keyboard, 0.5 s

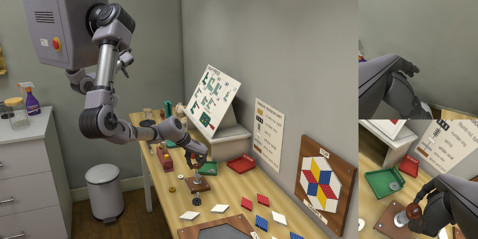R 45 674 1079, 0 100 0, 96 0 27, 19, tips 14 23 124, 22 69 125, 5 44 67, -11 40 59, -27 38 54. L -385 479 1853, 20 92 33, 78 5 -62, 96, tips 15 12 123, 26 -105 124, 5 -106 125, -16 -106 122, -40 -102 103. Camera 779, -2 40 92, 100 4 0

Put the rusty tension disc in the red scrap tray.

R> d19 r32 w12 q2 x15 middle 0 0 -3 ring 0 1 -2 little 0 1 -1
